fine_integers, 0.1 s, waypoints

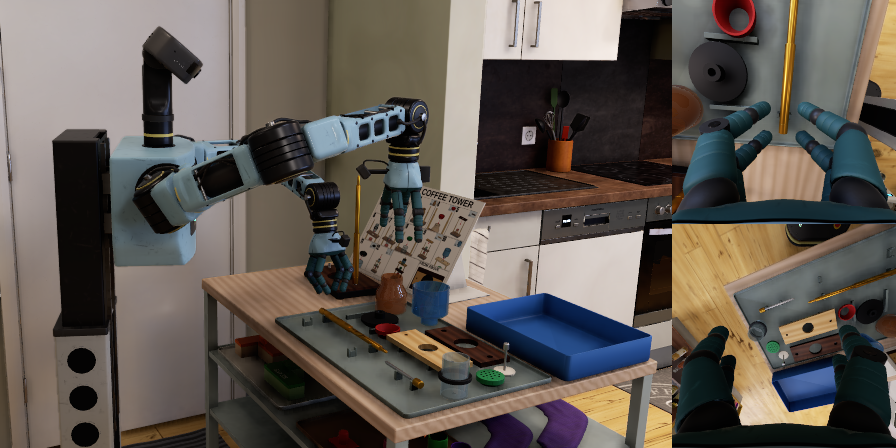R 525 -232 1141, 0 0 -100, 0 100 0, 112, tips 19 -66 131, 19 66 131, -19 66 131, -19 -66 131. L 446 94 915, 8 -21 -97, -92 -40 1, 27, tips 19 22 131, 19 -22 131, -19 -21 131, -19 22 130. Base. Camera 125 -1712 1509, 17 96 -23, 98 -17 3
52481,-23180,114101,2,-31403,37,11170,1857,-6584,13116,1857,6569,13122,-1857,6569,13122,-1857,-6568,13122,44644,9397,91532,25060,-16368,2830,2714,1852,2170,13065,1857,-2164,13093,-1857,-2141,13062,-1857,2164,13048,0,0,0

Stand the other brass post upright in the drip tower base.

52457,-23235,114104,0,-31409,8,11170,1857,-6583,13116,1857,6567,13122,-1857,6567,13122,-1857,-6567,13122,46592,2971,90987,25520,-18012,323,2709,1852,2115,13069,1857,-2134,13092,-1857,-2111,13061,-1857,2155,13036,8,-10,-2
